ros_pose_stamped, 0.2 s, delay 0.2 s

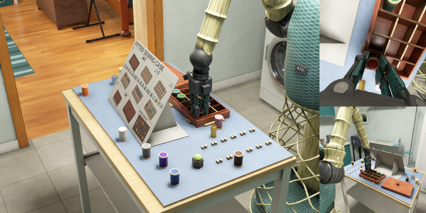R 592 -170 71, 0 0 -100, -99 15 0, 30. Base. Camera 1631 1027 1032, -49 -70 -51, -81 59 -3
pose: {position: {x: 0.5916, y: -0.1699, z: 0.0707}, orientation: {x: 0.654, y: -0.757, z: 0.002, w: 0.001}}
gripper: {position: 0.0302}
base: {forward: 0.0000, left: 0.0000, turn_left: 0.000}

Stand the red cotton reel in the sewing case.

pose: {position: {x: 0.5920, y: -0.1694, z: 0.0704}, orientation: {x: 0.654, y: -0.757, z: 0.000, w: -0.001}}
gripper: {position: 0.0452}
